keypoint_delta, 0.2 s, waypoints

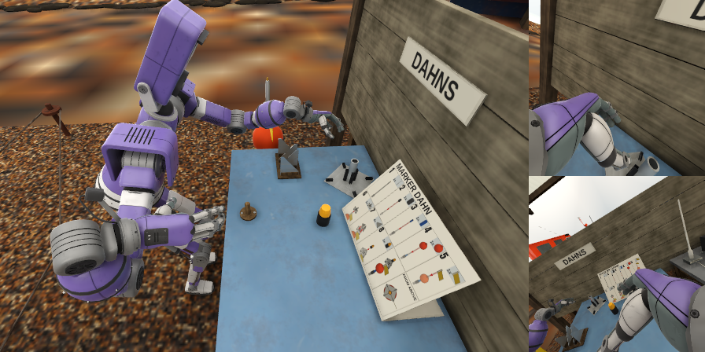R -159 452 358, 24 47 85, 96 0 -27, 96, tips 15 -12 123, 21 106 124, 4 106 125, -13 107 122. L 299 661 923, 60 59 -54, -67 -1 -75, 56, tips 15 -11 125, 23 -82 126, 6 -82 126, -10 -40 66. Base. Camera 1658, -1 71 71, 100 2 0

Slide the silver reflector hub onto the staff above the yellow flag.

R500500500501500500501499500t500500500i500500500r500500500 L526543446494504498501503503t500500500i500500500r500500500 B499500500
